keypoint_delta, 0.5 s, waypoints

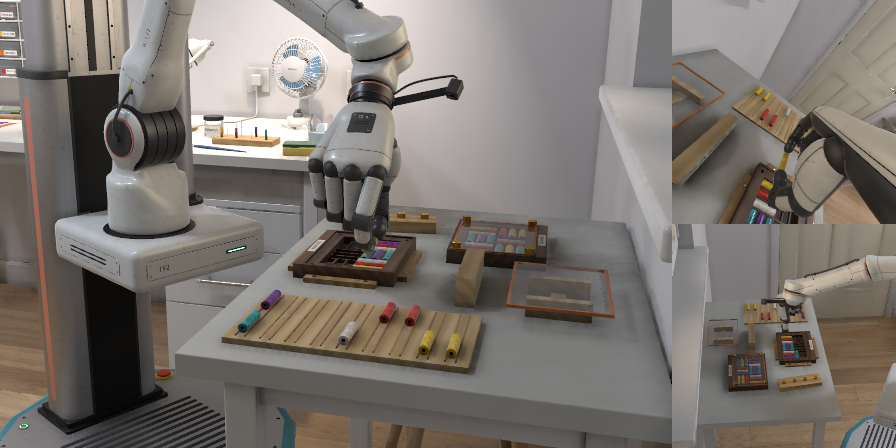R 51 319 1036, 1 100 -1, -27 -1 -96, 21, tips 24 37 155, 24 95 156, 9 64 89, -14 61 80, -31 59 72. Base. Camera 377, 0 27 96, 100 -1 0

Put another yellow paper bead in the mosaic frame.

R487503615494500488502501518t501507498i501495498m500500500r499500500l501500500 B500500500
